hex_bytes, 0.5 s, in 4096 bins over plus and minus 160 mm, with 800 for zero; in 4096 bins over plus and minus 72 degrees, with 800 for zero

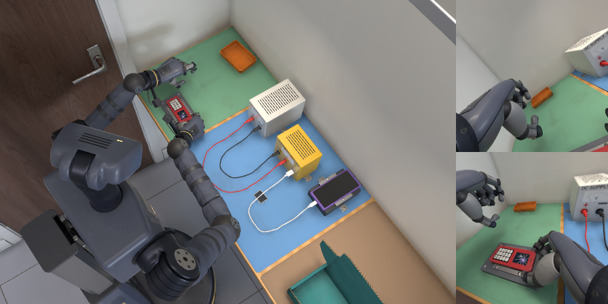R -158 1491 829, -38 71 60, 84 0 54, 29, tips 15 16 125, 15 76 125, 6 44 66, -10 41 58, -21 40 53. L -144 1403 957, 48 82 31, -69 58 -44, 23, tips 17 -20 107, 17 -73 108, 6 -44 75, -10 -40 67, -21 -39 60. Base. Camera 2372, 0 91 42, 100 0 0

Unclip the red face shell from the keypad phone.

8DB80072A800800800DD58008008008008008008008077DE7F58127E87F98107E6800800800800800800C32800800800800800800800800800800800800800800800800800800
